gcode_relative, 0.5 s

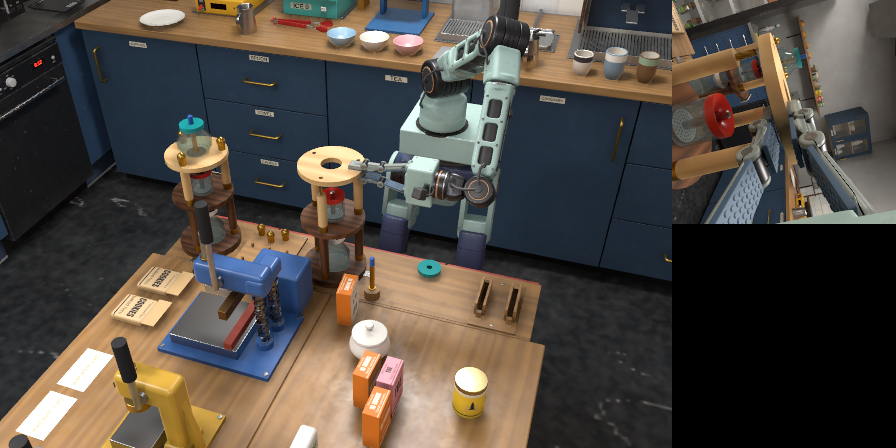R 512 -77 308, 2 -100 0, 0 0 100, 11. Base. Camera 1775 402 1172, -74 -31 -60, -37 93 -3

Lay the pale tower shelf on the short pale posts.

G91 G1 X0.3 Y-1.1 Z-2.7 A0.0 B0.0 C0.0 S0.2
